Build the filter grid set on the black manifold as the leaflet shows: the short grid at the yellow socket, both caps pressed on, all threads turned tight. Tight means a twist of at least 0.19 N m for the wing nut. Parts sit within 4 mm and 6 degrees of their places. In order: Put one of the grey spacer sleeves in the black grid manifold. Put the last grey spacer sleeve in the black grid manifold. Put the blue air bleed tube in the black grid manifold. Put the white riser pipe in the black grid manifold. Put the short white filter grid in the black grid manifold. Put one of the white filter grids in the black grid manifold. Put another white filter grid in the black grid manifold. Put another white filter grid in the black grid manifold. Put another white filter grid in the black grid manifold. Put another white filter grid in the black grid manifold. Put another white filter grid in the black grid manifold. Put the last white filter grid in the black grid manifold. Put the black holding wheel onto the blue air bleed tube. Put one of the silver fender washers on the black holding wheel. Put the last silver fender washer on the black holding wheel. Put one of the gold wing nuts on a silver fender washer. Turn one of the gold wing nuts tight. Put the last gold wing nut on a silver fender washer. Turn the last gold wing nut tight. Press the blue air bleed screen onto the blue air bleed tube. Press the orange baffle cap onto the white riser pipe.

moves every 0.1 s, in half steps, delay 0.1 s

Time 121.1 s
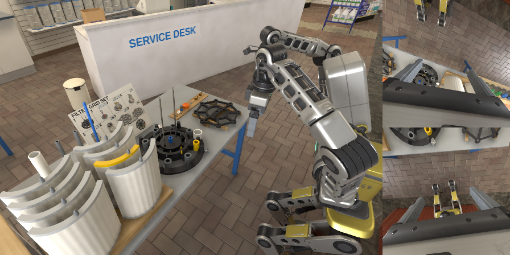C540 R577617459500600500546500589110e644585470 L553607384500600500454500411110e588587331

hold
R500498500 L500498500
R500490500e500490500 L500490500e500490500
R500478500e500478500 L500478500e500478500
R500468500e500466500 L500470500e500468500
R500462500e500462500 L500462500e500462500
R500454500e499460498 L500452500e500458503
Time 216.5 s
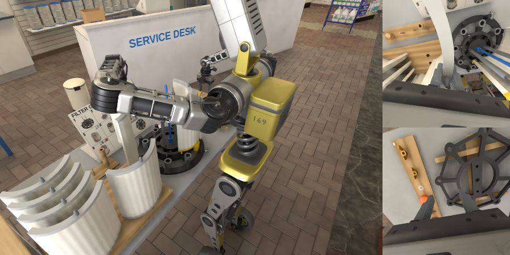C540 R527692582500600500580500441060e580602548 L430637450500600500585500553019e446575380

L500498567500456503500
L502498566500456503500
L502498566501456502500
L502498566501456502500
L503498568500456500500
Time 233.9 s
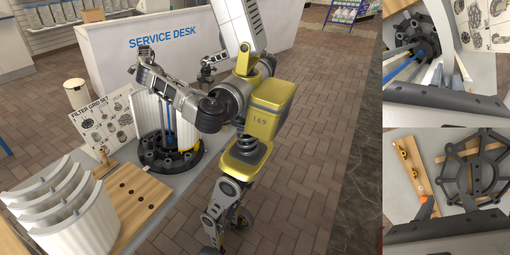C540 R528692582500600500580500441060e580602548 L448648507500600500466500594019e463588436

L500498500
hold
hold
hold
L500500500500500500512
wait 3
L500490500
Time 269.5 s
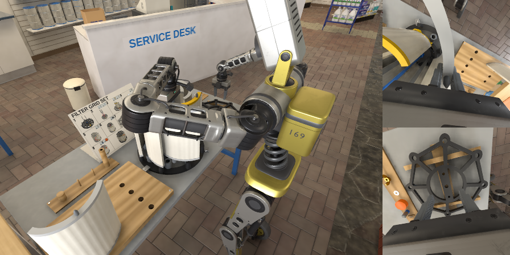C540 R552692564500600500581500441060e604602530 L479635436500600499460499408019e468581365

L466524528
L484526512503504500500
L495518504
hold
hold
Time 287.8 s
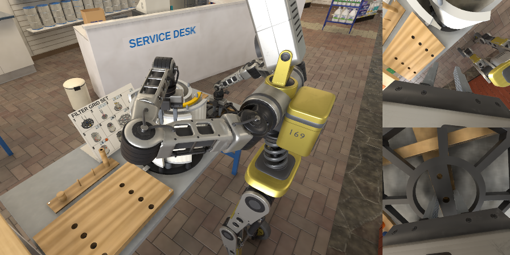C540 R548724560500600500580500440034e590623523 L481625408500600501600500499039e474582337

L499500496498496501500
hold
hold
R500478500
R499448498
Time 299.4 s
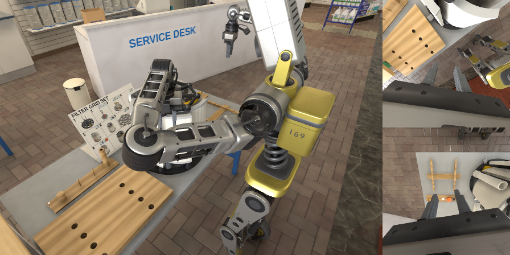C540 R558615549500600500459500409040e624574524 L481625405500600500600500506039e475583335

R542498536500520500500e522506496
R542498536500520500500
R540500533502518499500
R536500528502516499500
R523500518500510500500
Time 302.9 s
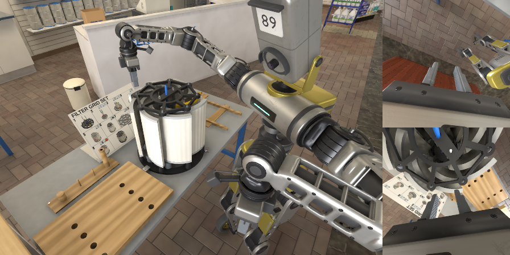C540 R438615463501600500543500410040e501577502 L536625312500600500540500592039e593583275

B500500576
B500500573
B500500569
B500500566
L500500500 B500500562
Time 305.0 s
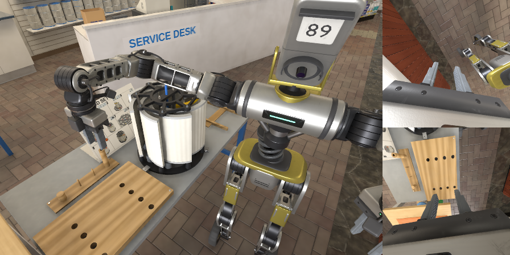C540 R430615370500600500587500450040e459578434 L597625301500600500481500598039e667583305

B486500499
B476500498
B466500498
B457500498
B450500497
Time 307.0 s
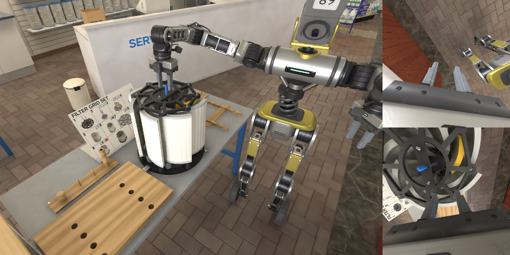C540 R475615457500600500585500447040e506578519 L638625381500600500485500599039e709583382

B500500474
R500500503 L498500501 B500500459
R499500506 B500500447
B500500438
B499500433
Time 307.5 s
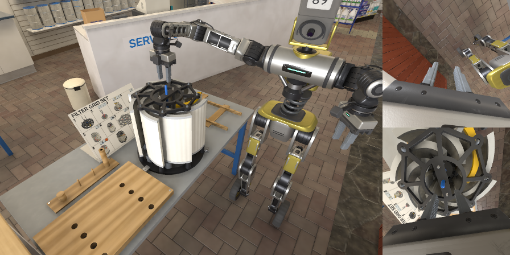C540 R472615480500600500576500435040e511578534 L623625380500600500499500600039e696583373

R501500502 L498500501 B499500431
B500500434
B500500440
B500500450
L502498499 B500500462
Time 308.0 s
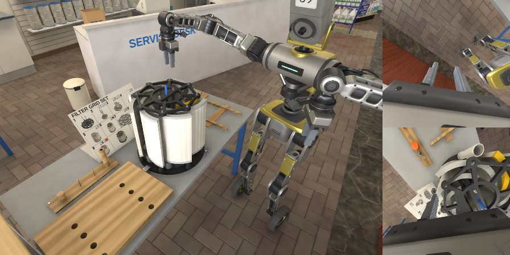C540 R476615519500600500558500418040e528578563 L597625385500600500524500597039e666583360

B500500477
R499500496 L502500499 B500500491
L503502498
hold
hold
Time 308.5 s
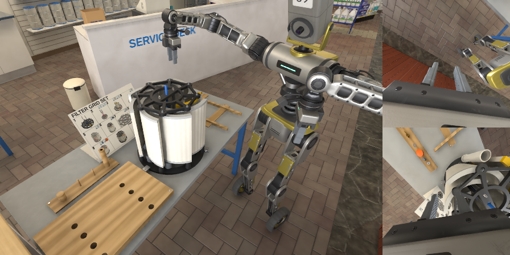C540 R479615528500600500553500415040e534578570 L592625387500600500530500596039e656583358

hold
R502524513500496500500
R506550528500494500500
R507572542500492500500
R508582547500488500500
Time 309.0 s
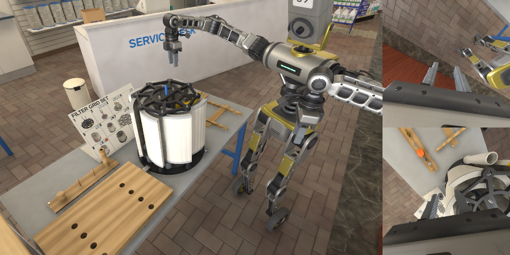C540 R479620531500600500555500416040e536582573 L592625387500600500530500596039e657583358

R506570538500490500500
R505554526500494500500
R503562528500492500500
R502582536500490500500
R501600542500490500500
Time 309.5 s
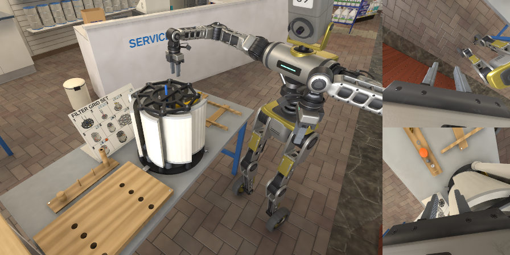C540 R481642542500600500563500422040e541592580 L592625387500600500530500596039e657583358

R501610542500488500500
R500612540500488500500
R500612540500488503500
R500614540500488503500
R500614540500488500500e485504486
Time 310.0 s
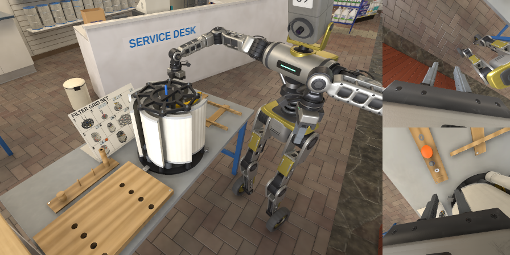C540 R481673553500600500571500430040e544598583 L592625387500600500530500596039e657583358

R499612538500486500500e474512479 Le499504498
R498612537498486501500e471520474 Le499502498
R500620540498488501500e461526462
R500622537500490500500e461540454
R500588520501494502500e470540463
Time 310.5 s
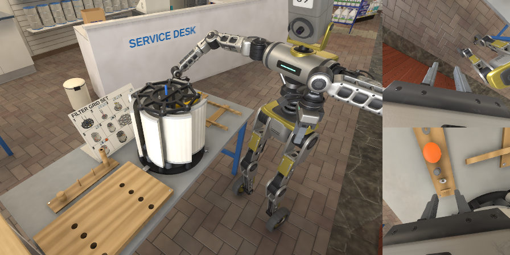C540 R481704564501600500579499439040e537602576 L592625387500600500530500596039e656583357

R502556506
R501528502
hold
hold
hold
hold
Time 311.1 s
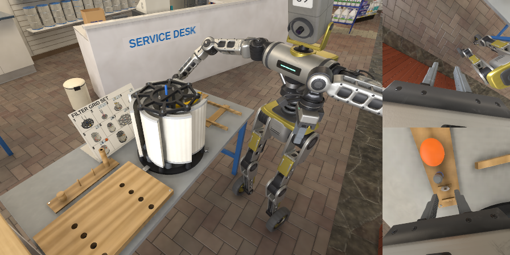C540 R481715566500600500580500440040e532609570 L592625387500600500530500596039e656583357

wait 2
R498502501506500495497
R500506503514500489496
R500508500519500486500
R501508502521500484500
R500508503522498483500
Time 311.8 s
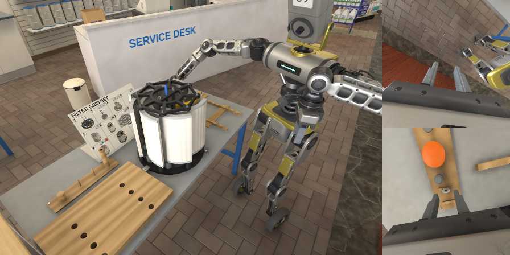C540 R481716566507599509580500440036e529611565 L592625387500600500530500596039e656583357

R500510503522500483500
R500510503522500483497
R501512502521500484500
R500520500514500489500
R500528500508500494500
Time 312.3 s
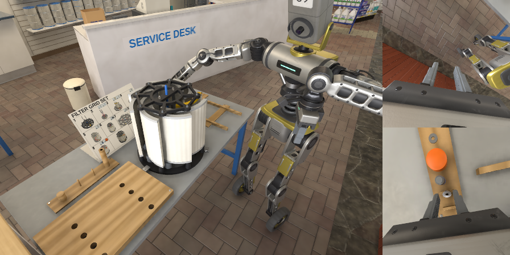C540 R481718567521594528580500440033e523620550 L592625387500600500530500596039e656583357

R500522500
R500512500
hold
R500504500
R499504498500498500467
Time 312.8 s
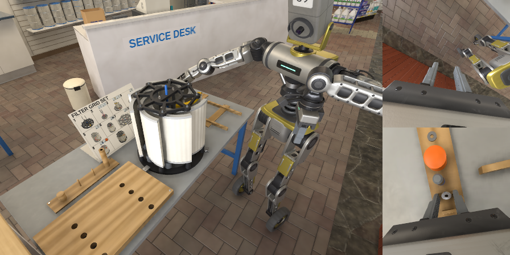C540 R481723567525591532580499440033e524629543 L592625387500600500530500596039e656583357

hold
R500502500
hold
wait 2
R498474501
R500446500498502501500
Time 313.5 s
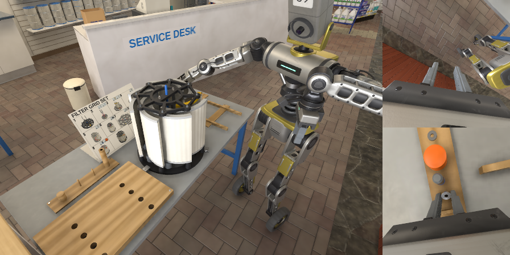C540 R481723567525591533581500441023e525630542 L592625387500600500530500596039e656583357

R503426498495502504500e496416575
R501416492492500506500e513422580
R498402484487500510500
R500392477482502513500
R501386474479502516500
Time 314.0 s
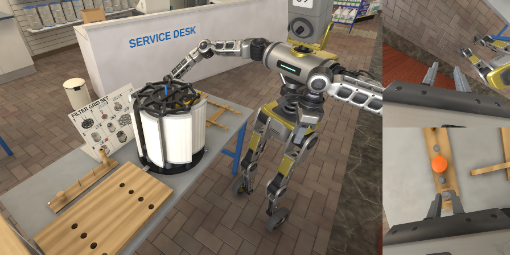C540 R481703565519594527580501441023e526607562 L592625387500600500530500596039e656583357

R500386473478502514500
R499400476481502512500
R500416477484500509500
R500432477488500507500
R500442477489500508500
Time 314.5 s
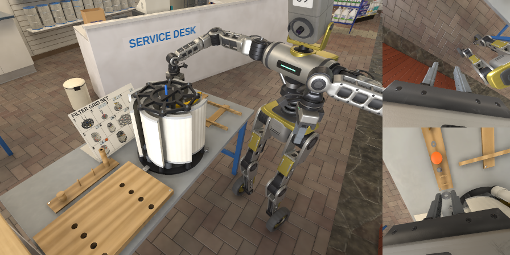C540 R481674558506599509580501439023e541598580 L592625387500600500530500596039e656583357

R505428466486500511500
R508408454481500512500
R511398442480500513500
R512400436480498513500
R511416442481498512500
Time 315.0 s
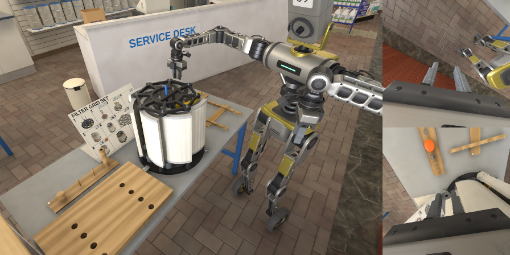C540 R482651547495600494579500439023e548598586 L592625387500600500530500596039e656583357

R509432448484500509500
R505446454490500507500
R502454453494498505500
R501454432
R500454407498500501500
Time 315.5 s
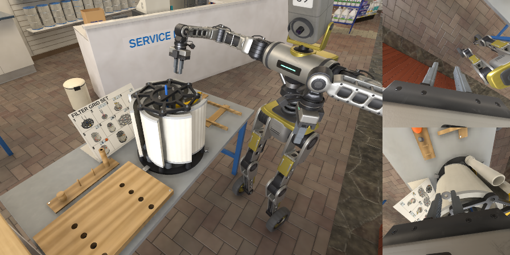C540 R484632532486597482580500440023e547597585 L592625387500600500530500596039e656583357

R496468391e443468448
R494488385e443462440
R492500386
R494506395
R496512425
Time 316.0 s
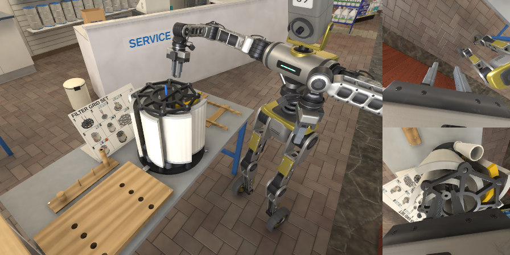C540 R484625506486597482580500440023e532589570 L592625387500600500530500596039e656583357

R496514458
R498508484
R499502496
hold
R500500500500498500500
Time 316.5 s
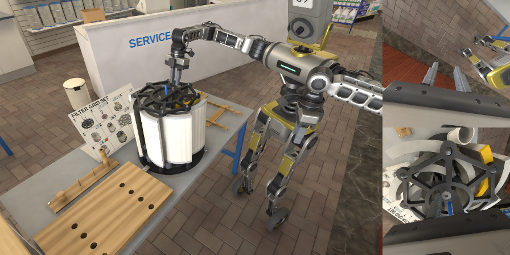C540 R482628492486597481580500440023e527587563 L592625387500600500530500596039e656583357

hold
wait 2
R500502500
R496504498
R495504496502500499500
R495504496503500498500
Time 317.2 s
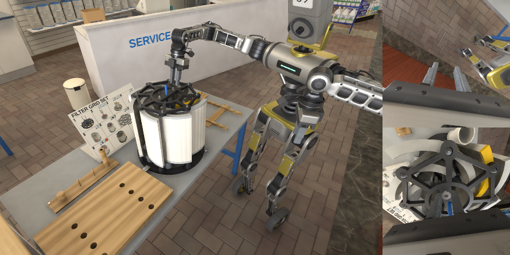C540 R482628491486597481581500441023e527587563 L592625387500600500530500596039e656583357

R496506495
R496506495503500500500
R495506496503500500500
R494504495
R495506496502500499500
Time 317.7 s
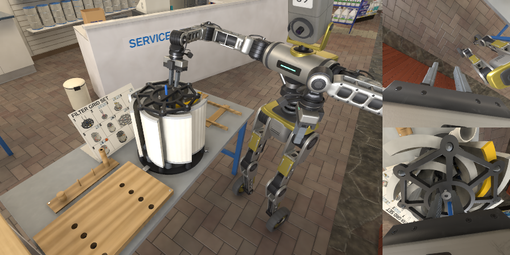C540 R481630490487598484581501441023e525586560 L592625387500600500530500596039e656583357

R499508498
R500510500
R500510500
R500512500
R500512500
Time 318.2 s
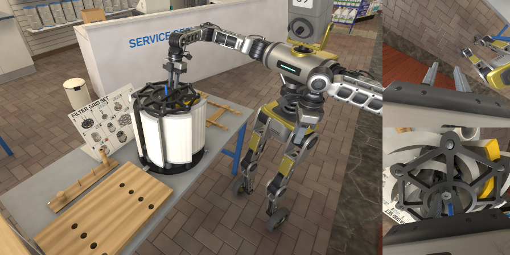C540 R480632490487598484581501441023e525587559 L592625387500600500530500596039e656583357

R500510500
R500510500
R500508500
hold
hold
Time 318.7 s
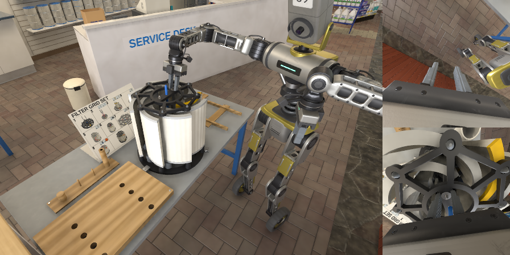C540 R480635490487598484581501441023e525588560 L592625387500600500530500596039e656583357

R500502500500500500510
R500502500500500500507
hold
hold
R501490502
R504470505
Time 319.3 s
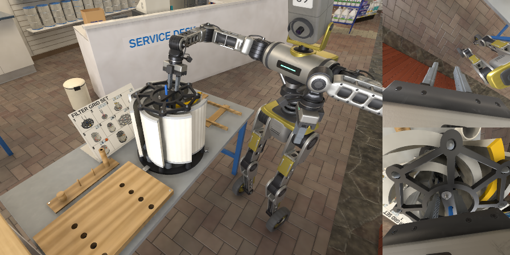C540 R480634490487598484581501441032e525588560 L592625387500600500530500596039e656583357

R508458524503500498500
R519466558506500495500
R526478588508500494500
R533486608510498493500
R531494604510498493500
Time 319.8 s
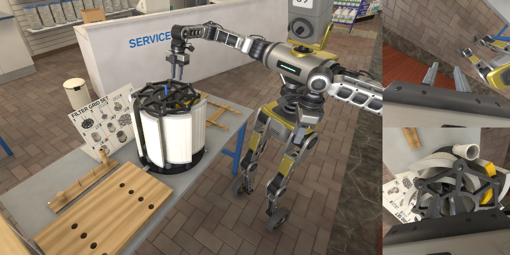C540 R485626505491599489581501441030e529588567 L592625387500600500530500596039e656583357

R524504585510500493500
R517514570508500494503
R515524564507500492500
R516542568507500492500
R516564578508500494500
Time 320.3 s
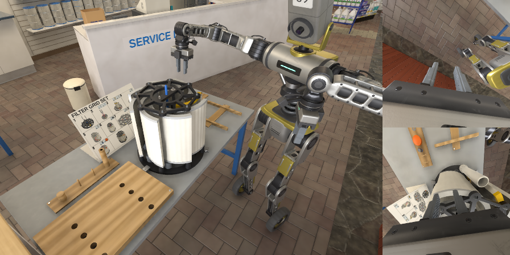C540 R491629525497600495581500441033e539593579 L592625387500600500530500596039e656583357

R515580584506500495500
R514586582503500498500
R513590580e556528531
R512590579e552530526
R510590577500500500503e547518522
